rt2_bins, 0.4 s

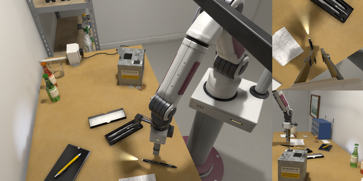R 460 -126 838, 0 -2 -100, -95 -32 1, 26. Camera 871 48 1629, -59 -39 -71, -54 84 -2

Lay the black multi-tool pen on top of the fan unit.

0 138 141 121 130 128 127 209
